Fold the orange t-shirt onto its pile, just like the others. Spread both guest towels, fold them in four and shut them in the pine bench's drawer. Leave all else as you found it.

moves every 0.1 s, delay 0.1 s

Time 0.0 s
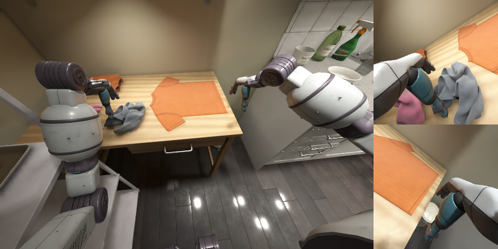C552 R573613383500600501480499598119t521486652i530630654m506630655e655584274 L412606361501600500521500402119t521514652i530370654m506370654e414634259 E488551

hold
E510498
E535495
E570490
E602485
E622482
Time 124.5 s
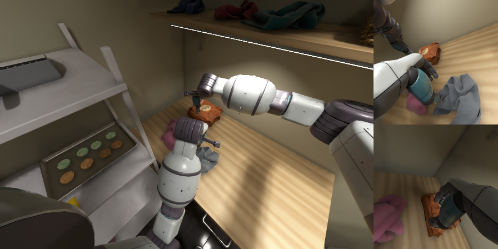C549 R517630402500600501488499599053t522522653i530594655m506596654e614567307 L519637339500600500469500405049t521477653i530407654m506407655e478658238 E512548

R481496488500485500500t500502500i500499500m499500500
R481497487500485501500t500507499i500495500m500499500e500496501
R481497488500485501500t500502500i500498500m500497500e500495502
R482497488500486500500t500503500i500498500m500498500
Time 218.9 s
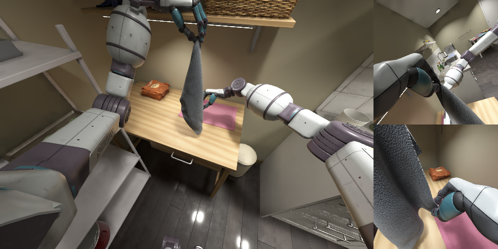C549 R528635408449582474446493584000t522550652i530571654m506567653e618581299 L512535391549587490415550517000t522449652i528430655m506435652e429584339 E512548

hold
hold
hold
B499499499
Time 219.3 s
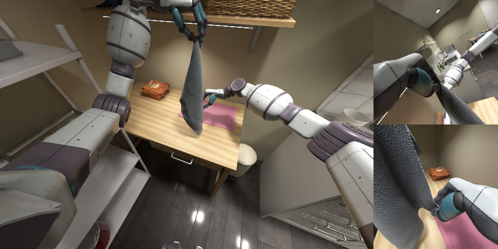C549 R528635408449582474446493584000t522550652i530571654m506567653e618581299 L512535391549587490415550517000t522449652i528430655m506435652e429584339 E512548

B493494497
B484485493
B474477490
B468472487
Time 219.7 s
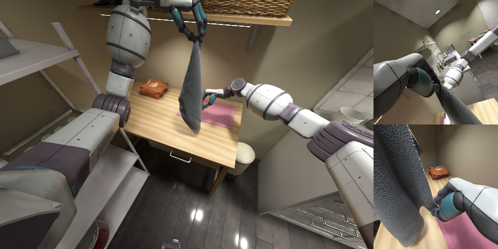C549 R528635407449582473446494584000t522550652i530571654m506567653e618581299 L512536391549586490415551517000t522449652i528430655m506435652e429584338 E512548

B467471486
R501498498 B471475488
B480482492
B490492496
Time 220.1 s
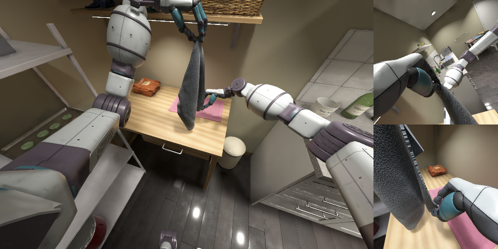C548 R528634409448582475447492584000t522550652i530571654m506567653e616582303 L512534391549587491415550518000t522449652i528430655m506435652e427584342 E512548

hold
hold
hold
hold
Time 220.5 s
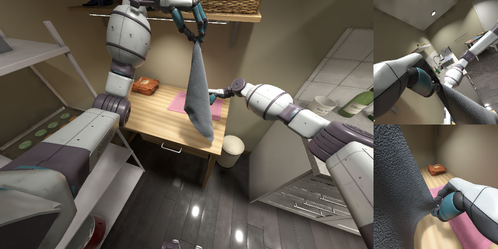C549 R528635408449582474446493584000t522550652i530571654m506567653e619581298 L512535391549587490415550517000t522449652i528430655m506435652e430584338 E512548

hold
hold
hold
hold
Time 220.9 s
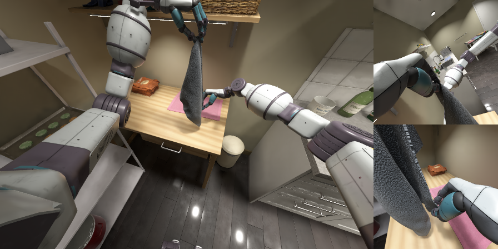C549 R528634409449582474446493584000t522550652i530571654m506567653e618581300 L512535391549587490415550517000t522449652i528430655m506435652e429584340 E512548

hold
hold
hold
R511485491500502498500 L493500499500497501500
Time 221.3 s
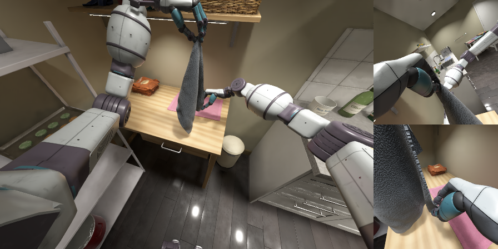C549 R528635408449582474446493584000t522550652i530571654m506567653e618581299 L512535391549587490415550517000t522449652i528430655m506435652e429584339 E512548

R520470484500503495500 L485502500500494501500
R527458479501504494500 L479502499500492502500
R525459477500503494500m500494498e535466481 L480503497500492502500
R525463477499504494500e532466481 L480505498500492502500
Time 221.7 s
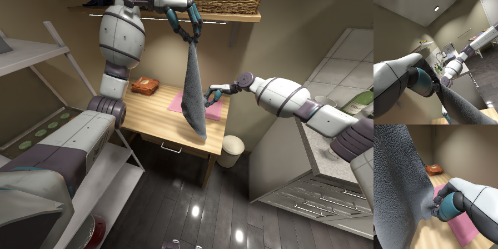C549 R536623402453585477450495586000t522550652i530571654m506567653e628574295 L507536391548588494413548510000t522449652i528430655m506435652e425585338 E512548

R523464479499504494500t503525490e528468482 L481506499500492502500
R521467480500504494500e525471481 L481507499500492502500
R519469479500503494500t503526489e522473482 L481509498500492502500
R517471479500503494500i499481492m500494497e519474483 L480509497500492501500
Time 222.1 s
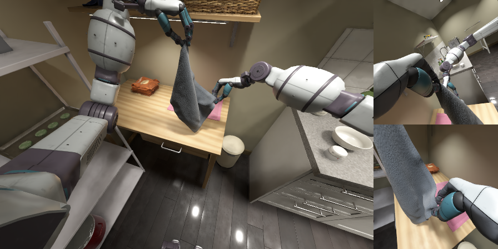C549 R545609393459589480455499589000t522550652i530571655m506567653e640561286 L499539390546589500411546500000t522449652i528430655m506435652e416589334 E512548

R515473479499503494500e516476483 L480509496500492501500
R512479479499504494500e514479485 L481510496500492502500
R509482480500504494500e512481486 L481511497500492503500
R505488481500503494500e510485488 L481512497500492502500
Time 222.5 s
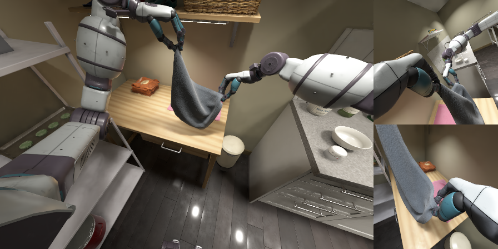C549 R551599385465592482460503592000t521551652i532570654m506567653e648551280 L491542389544590505411544490000t522449652i528430655m506435652e408593330 E512548

R503490482500503495500i497482493e508486490 L481511497500492502500
R500495481499503494500 L481512496499493503500
R499498481498504494500 L481515496498493503500
R497497482498504494500 L482515495498492503500
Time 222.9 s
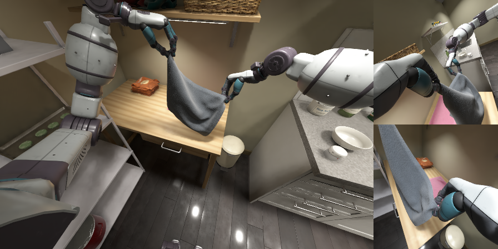C549 R552596377472594483465506593000t519551652i529570654m506567653e651546275 L483548388540591509411541480000t522449652i528430655m506435652e400596324 E512548

R497499481498504494500 L481518494498492504500
R496498481498503494500 L481521494499493504500
R497498480498503494500 L481522494499493504500
R496499480498504494500 L482526494498492504500
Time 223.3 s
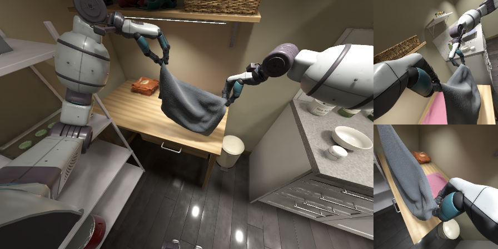C549 R551595370478596483471511595000t519551652i529570654m506567653e653542273 L475555386535593511412536470000t521449652i528430655m506435652e392600317 E512548

R496499480498504494500e501489498 L481527493498492504500
R496498479498504494500e500488499 L481529492498493504500
R496498479498504494500e500490499 L481530492498493504500
R495499479498503494500e500492500 L481532492498492504500
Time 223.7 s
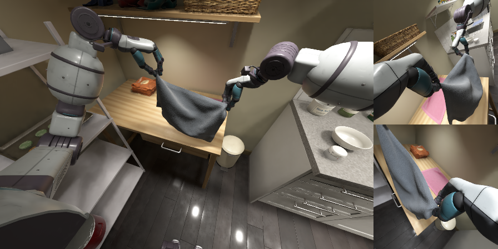C549 R550595361485597482478515596000t519551652i529570654m506567653e653538272 L467567383528595512414531459000t521449652i528430655m506435652e384604308 E512548

R495500479498503494500e499492501 L481533491498492504500
R495500478498503494500 L482535491498492504500
R494498478498504494500 L482535491499493504500e484514470
R494500477498504494500 L481538490499493505500e486515469
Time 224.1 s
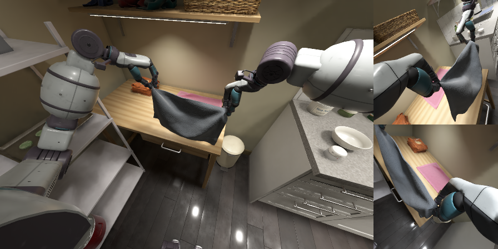C549 R549595353491598480484518597000t519551652i529570654m506567653e653536272 L460581380522597513418525449000t521449652i528430655m506435652e376609297 E512548

R494500479498504494500 L482536491498493504500e487513470
R496499487499502496500 L489522494499495503500
hold
L500501500
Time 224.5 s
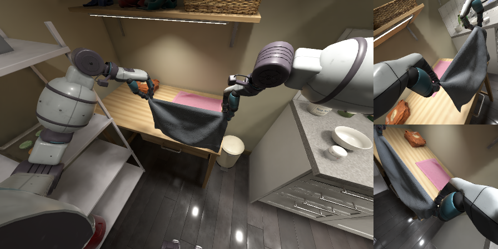C549 R547595346497598479489520597000t519551652i529570655m506567653e653533273 L454592377517598513421521442000t521449652i528430655m506435652e372614286 E512548

L501500501
R501500500
hold
hold
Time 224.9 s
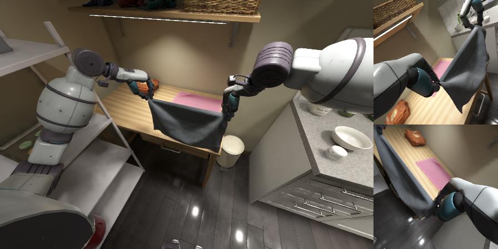C549 R547595346497598479489521597000t519551652i529570655m506567653e652533273 L454593377516598512421521442000t521449652i528430655m506435652e371614285 E512548

hold
hold
hold
hold
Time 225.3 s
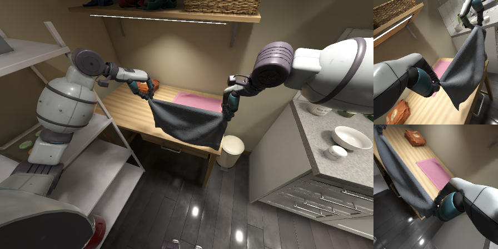C549 R547595346497598479489521597000t519551652i529570655m506567653e652533273 L454592377516598513421521442000t521449652i528430655m506435652e371614285 E512548

hold
hold
hold
hold
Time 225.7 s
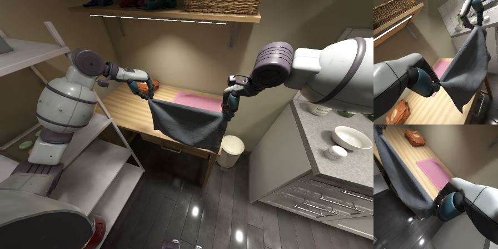C549 R547595346497598479489521597000t519551652i529570655m506567653e652533273 L454592377516598513421521442000t521449652i528430655m506435652e371614285 E512548

hold
hold
hold
hold
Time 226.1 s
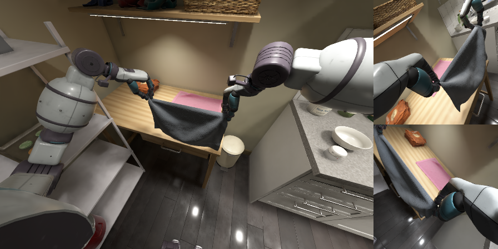C549 R547595346497598479489521597000t519551652i529570655m506567653e652533273 L454592377516598513421521442000t521449652i528430655m506435652e371614285 E512548

hold
hold
hold
hold
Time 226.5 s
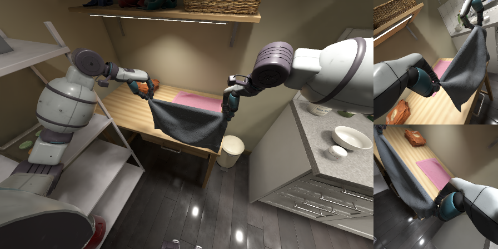C549 R547595346497598479489521597000t519551652i529570655m506567653e652533273 L454592377516598513421521442000t521449652i528430655m506435652e371614285 E512548

hold
hold
hold
hold
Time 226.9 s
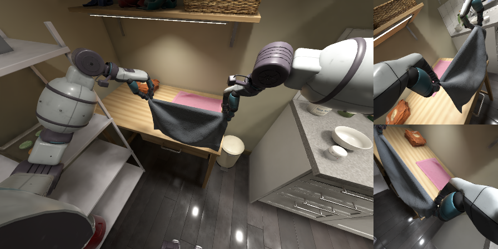C549 R547595346497598479489521597000t519551652i529570655m506567653e652533273 L454592377516598513421521442000t521449652i528430655m506435652e371614285 E512548

hold
hold
hold
hold
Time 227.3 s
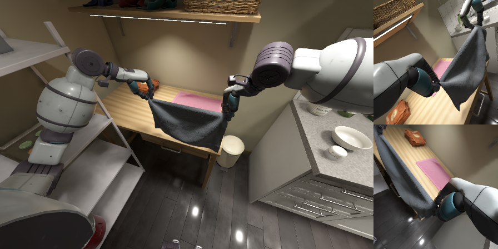C549 R547595346497598479489521597000t519551652i529570655m506567653e652533273 L454592377516598513421521442000t521449652i528430655m506435652e371614285 E512548

hold
R497502493500500499500 L496507494
R494505487499500498500 L492515488499500501500
R492507485499499497500 L491520486
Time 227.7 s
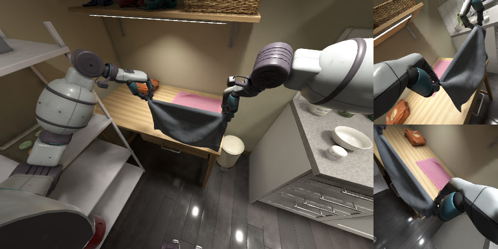C549 R546595345497598479489521597000t519551652i529570655m506567653e652533273 L453593376516598513421521442000t521449652i528430655m506435652e371614284 E512548

R493507488 L492518489499500501500
R495509493500499498500 L495519493499500502500
R498511497499500497500 L497520497
R500512501498501498500 L499520501499501501500
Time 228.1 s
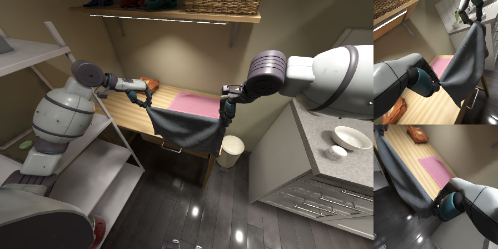C549 R544599340501598478489522597000t519551652i529570655m506567653e651534275 L450602371514598511421518442000t521449652i528430655m506435652e368617277 E512548

R502514505497502499500e497502505 L501520506499502500500
R504517511497502500500e497504505 L503520511499502500500
R505519516497502500500 L505521516500503501500
R507522521497502500500 L506522520500503501500
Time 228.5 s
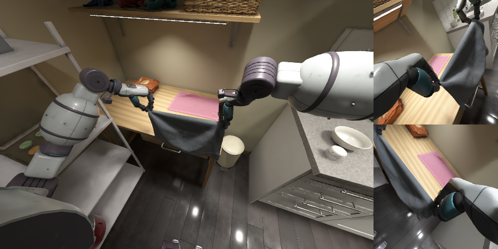C549 R545605343502597474491526596000t519551652i529570655m506567653e649535278 L451610374514598510419517444000t521449652i528430655m506435652e369619275 E512548

R509524525497502500500 L507521525500503500500e515508512
R510525528498502500500 L508521527500502500500
R510526529498502500500 L510522528500502500500
R510526529498502500500e491510511 L509520529501503500500
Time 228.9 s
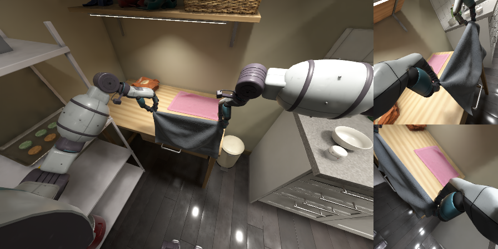C549 R548614352502595470494530595000t519551652i529570655m506567653e647539281 L454619383514599508417517447000t521449652i528430655m506435652e375622279 E512548

R510526529498502500500e490509511 L509521529501503500500
R509526529498502500500e490510512 L508521528501503500500
R510526527498503500500 L508521527501502500500
R509526525498503500500 L508523524500503500500
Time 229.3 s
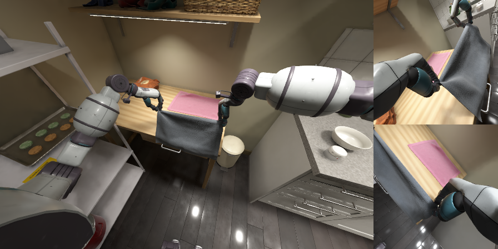C549 R551625364501594466497534594000t519551652i529570654m506567653e643544286 L458628395515598508414517451000t521449652i528430655m506435652e382623286 E512548

R509524524498503500500 L508521523501503501500
R508523524498503500500 L507521523501503501500
R508525524498503500500 L507522522501503500500
R509525524498503500500e487511511 L507521523500503500500
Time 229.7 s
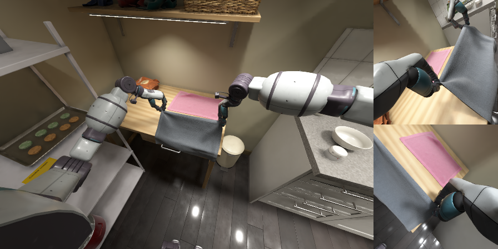C549 R554634373500593462501538593000t519551652i529570654m506567653e638549291 L461637404515599508412517455000t521449652i528430655m506435652e388624292 E512548

R509524524498503500500e487510512 L507522523500503500500
R509524524498503500500e486511512 L507521524501503500500
R508526524498503500500e485514512 L507524522501503500500t503476490
R509525524498503500500e484514512 L507521523501504501500
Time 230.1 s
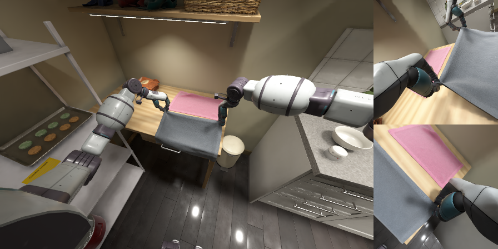C549 R558645382498591459504541591000t519551652i529570654m506567653e633554296 L464646413516598507410517459000t521449652i528430655m506435652e396624299 E512548

R508525524498503500500e483514512 L508521523500504501500
R509527524498503500500e482516512 L508523523500503500500
R509526525498503500500e480516512 L508523524501503500500
R509526524498503500500e478516512 L507522524501503500500
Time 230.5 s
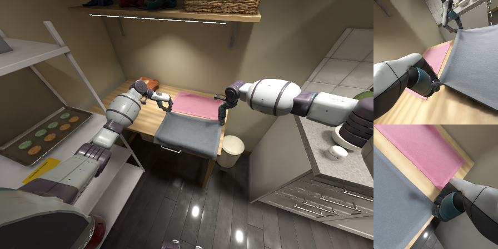C549 R561654392496589455508545589000t519550652i529570654m506567653e625560301 L467655423516598506408517464000t521449652i528430655m506435652e404622306 E512548

R508524522498502500500e478515512 L507521522500503501500
R505516514 L505514514
R502506506500501500500
R501500500 L499499500501500500500
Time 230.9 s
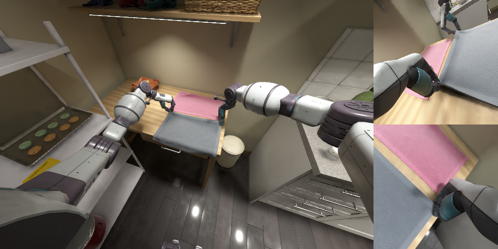C549 R563663399495588453510548587000t519550652i529570654m506567653e617566305 L469662430516599505407517467000t522449652i528430655m506435652e412618313 E512548

hold
hold
hold
hold
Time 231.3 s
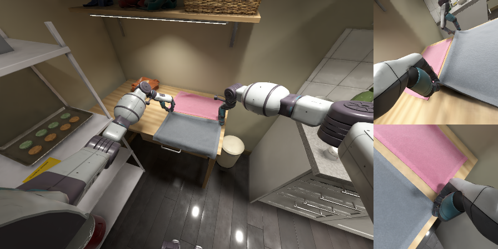C549 R563662399494588453510547588000t519550652i529570654m506567653e617566306 L469662430516598506407517467000t522449652i528430655m506435652e413619314 E512548

hold
hold
hold
hold
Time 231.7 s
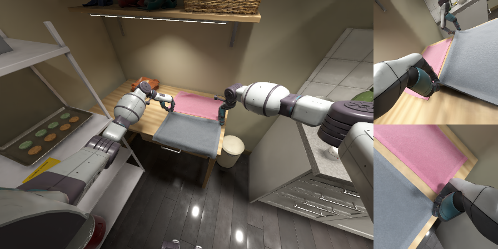C549 R563662399494588453510547588000t519550652i529570654m506567653e617566305 L469662430516599505407517467000t522449652i528430655m506435652e412619313 E512548

L500500500
hold
hold
hold
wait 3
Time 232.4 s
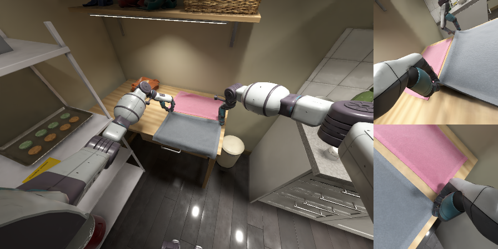C549 R563662399494588453510547588000t519550652i529570654m506567653e617566305 L469662430516598506407517467000t522449652i528430655m506435652e412619313 E512548

R501500504 L501501503500501500500
R503501507500501500500 L501501506
R503501509 L502501508501502499500
R503501508500501500500 L501502507501502499500
R503501508500501500500 L501503507501502499500
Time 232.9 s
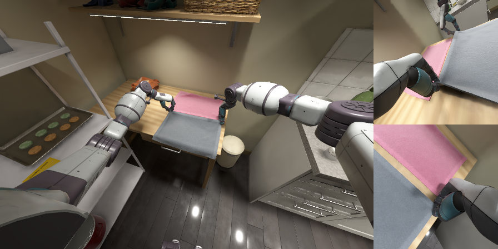C549 R564663401494588453511547588000t519550652i529570654m506567653e616566306 L470662432517598505407518468000t522449652i528430655m506435652e414617316 E512548

R504500508500502500500 L501501507500502499500
R504501509 L501501507500502499500
R504501508 L501501506
R502501505 L501501504
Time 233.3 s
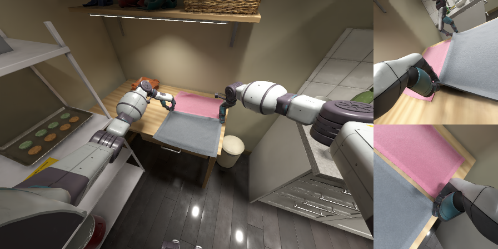C549 R565663404493588453512547587000t519550652i529570654m506567653e613567308 L471662434519598505406520471000t522449652i528430655m506435652e417615319 E512548

L500500502
hold
hold
hold
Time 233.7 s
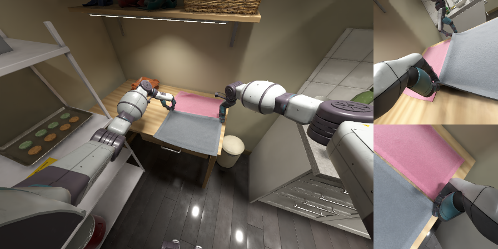C549 R566663406493588453513547587000t519550652i529570654m506567653e612568308 L471663436519598506406520472000t522449652i528430655m506435652e418614319 E512548

L500501500500500499500
R501500501t505523491i500483494m501495498 Lt503479491i501518492m500505498
R501500502t504512496i500490497m500499500 L499500500t501489496i501510496m500501500
R501499502t503498500i501500499m500504501 L497499501t500503500i501501499m500495501
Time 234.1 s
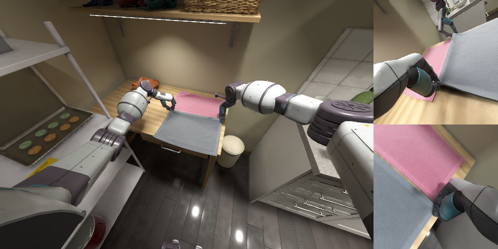C549 R566663406493588453513547587000t519550652i529570655m506567653e612568308 L471663436520598506406521472000t522449652i529430655m506435652e418614319 E512548

R501499502t502492501i500505500m500507501 L496499501t499509502i500496500m500491502
R502499503t502494501i500503500m500504501 L496500500i500498500m500494502
R501499503t501491501i500505501m500506501 L496500500t499510501i500494500m500493501
R501498503t500496500i500502500m500503500 L496500500t500504500i500498500m500498500
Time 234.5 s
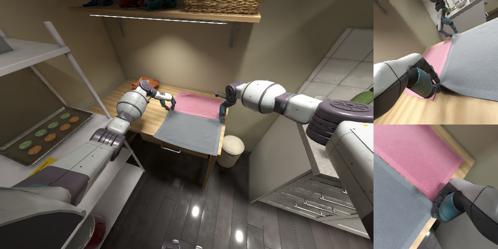C549 R567663407493588453513547587008t521544653i530573654m506572654e611568309 L470663436520598506406521472008t522456653i530427655m506427655e418614319 E512548

R501497503t500495500i500505500m500505500 L495499501t500504500i500495500m500496500
R502495504501501500500t500499500i500501500m500501500 L494497501t501500500i500499500m500499500
R501491503503501499500t500496500i500504500m500504500 L492494501500499500500t500503500i500496500m500496500
R502486503505500499500t500498500m500502500 L490490501500498500500t500502500i500498500m500498500
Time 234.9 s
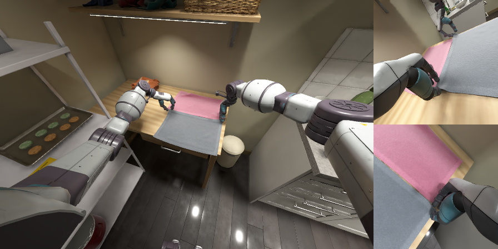C549 R567662408493588454513547587017t521539653i530577655m506577654e611567309 L468662436520598506406521472017t521461653i530423655m506423655e417613320 E512548

R502481503505500499500t500495500i500506500m500505500e512485496 L488486501500497500500t500505500i500495500m500495500
R502480503505500500500t500499500i500502500m500502500e511485496 L489484502t500502500i500499500m500499500
R500480503505500500500t500496500i500504500m500504500 L492484501500498500500t500504500i500496500m500496500
R500484499505500499500t500496500i500503500m500503500 L495486499500496501500t500504500i500497500m500496500
